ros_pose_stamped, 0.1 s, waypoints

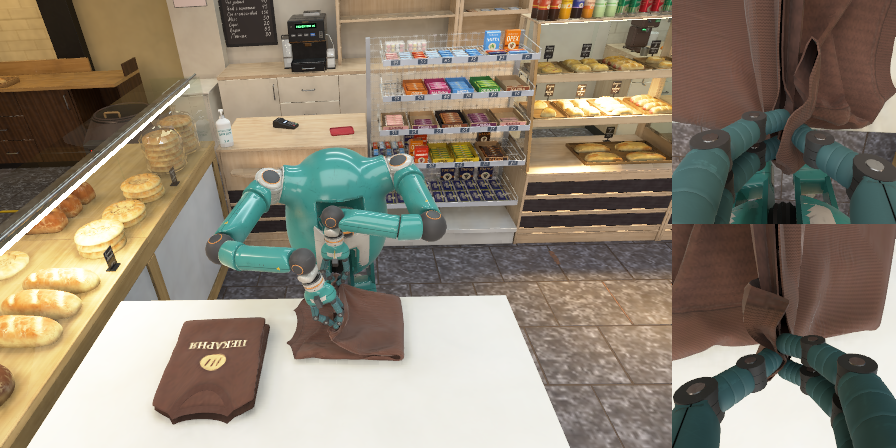R 494 -75 966, 7 31 -95, 17 93 31, 0, tips 0 -10 144, 12 2 146, -12 2 146. L 301 -43 964, 5 0 -100, -17 -99 -1, 0, tips 0 12 145, 12 -3 146, -12 -3 146. Base. Camera 1441 -141 1910, -84 8 -54, 13 99 -5
right_pose: {position: {x: 0.4941, y: -0.0755, z: 0.9664}, orientation: {x: 0.088, y: 0.983, z: 0.158, w: 0.019}}
right_gripper: {position: 0.0000}
right_thumb: {thumb_x: 0.0000, thumb_y: -0.0100, thumb_z: 0.1445}
right_index: {index_x: 0.0115, index_y: 0.0022, index_z: 0.1456}
right_middle: {middle_x: -0.0115, middle_y: 0.0018, middle_z: 0.1462}
left_pose: {position: {x: 0.3009, y: -0.0427, z: 0.9643}, orientation: {x: -0.996, y: 0.084, z: -0.027, w: 0.003}}
left_gripper: {position: 0.0000}
left_thumb: {thumb_x: 0.0000, thumb_y: 0.0121, thumb_z: 0.1446}
left_index: {index_x: 0.0115, index_y: -0.0031, index_z: 0.1460}
left_middle: {middle_x: -0.0115, middle_y: -0.0031, middle_z: 0.1461}
base: {forward: 0.0000, left: 0.0000, turn_left: 0.000}

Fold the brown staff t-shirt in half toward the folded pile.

right_pose: {position: {x: 0.4851, y: -0.1321, z: 0.9170}, orientation: {x: 0.087, y: 0.977, z: 0.193, w: -0.002}}
right_thumb: {thumb_x: 0.0000, thumb_y: 0.0160, thumb_z: 0.1293}
right_index: {index_x: 0.0115, index_y: -0.0171, index_z: 0.1348}
right_middle: {middle_x: -0.0115, middle_y: -0.0196, middle_z: 0.1336}
left_pose: {position: {x: 0.2914, y: -0.0983, z: 0.9154}, orientation: {x: -0.993, y: 0.085, z: -0.035, w: 0.068}}
left_thumb: {thumb_x: 0.0000, thumb_y: -0.0146, thumb_z: 0.1293}
left_index: {index_x: 0.0115, index_y: 0.0177, index_z: 0.1340}
left_middle: {middle_x: -0.0115, middle_y: 0.0182, middle_z: 0.1337}
base: {forward: 0.0000, left: -0.0002, turn_left: 0.000}
